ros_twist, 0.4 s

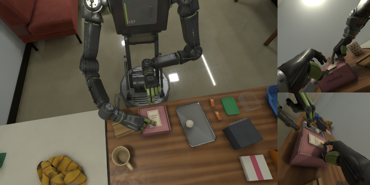R 574 -32 43, 15 33 -93, 28 89 36, 0, tips 32 78 95, 29 111 121, 5 40 64, -10 37 59, -22 37 55. L 453 21 93, 83 5 -55, -55 -8 -83, 25, tips 15 -27 124, 24 -66 125, 6 -67 125, -10 -40 66, -22 -39 59. Base. Camera 795 -14 876, -45 -3 -89, 5 100 -6

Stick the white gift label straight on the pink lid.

right_twist: {linear: {x: -0.001, y: 0.001, z: 0.009}, angular: {x: 0.00, y: 0.00, z: 0.02}}
right_gripper: {position: 0.000}
right_thumb: {thumb_x: 0.000, thumb_y: 0.000, thumb_z: 0.000}
right_index: {index_x: 0.000, index_y: -0.003, index_z: 0.000}
right_middle: {middle_x: 0.000, middle_y: 0.000, middle_z: 0.000}
right_ring: {ring_x: 0.000, ring_y: 0.000, ring_z: 0.000}
right_little: {little_x: 0.000, little_y: 0.000, little_z: 0.000}
left_twist: {linear: {x: 0.004, y: 0.009, z: 0.006}, angular: {x: -0.01, y: 0.02, z: -0.01}}
left_gripper: {position: 0.027}
left_thumb: {thumb_x: -0.002, thumb_y: 0.008, thumb_z: 0.000}
left_index: {index_x: 0.000, index_y: -0.007, index_z: 0.000}
left_middle: {middle_x: 0.000, middle_y: -0.007, middle_z: 0.000}
left_ring: {ring_x: 0.000, ring_y: 0.000, ring_z: 0.000}
left_little: {little_x: 0.000, little_y: 0.000, little_z: 0.000}
cmd_vel: {linear: {x: 0.000, y: 0.000}, angular: {z: 0.000}}
